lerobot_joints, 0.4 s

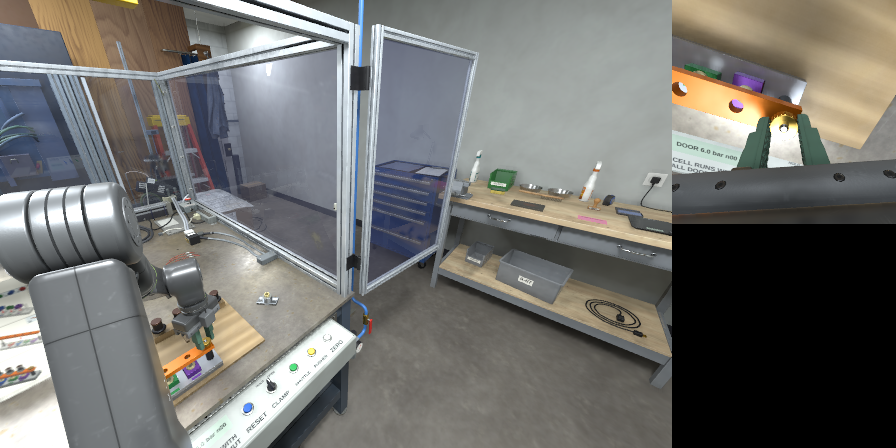R joints 16 39 87 0 54 140, 515 -199 103, 0 0 -100, 40 -91 0, 27. Torso joints 432. Base. Camera -107 -69 707, 61 -67 -42, -74 -67 0
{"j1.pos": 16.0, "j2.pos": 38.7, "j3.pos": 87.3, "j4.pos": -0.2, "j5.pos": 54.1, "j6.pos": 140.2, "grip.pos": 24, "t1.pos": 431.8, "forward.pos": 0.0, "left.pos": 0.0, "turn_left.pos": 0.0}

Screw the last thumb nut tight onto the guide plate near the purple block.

{"j1.pos": 15.9, "j2.pos": 38.7, "j3.pos": 87.4, "j4.pos": -0.4, "j5.pos": 53.8, "j6.pos": 169.4, "grip.pos": 38, "t1.pos": 431.8, "forward.pos": 0.0, "left.pos": -0.1, "turn_left.pos": 0.0}
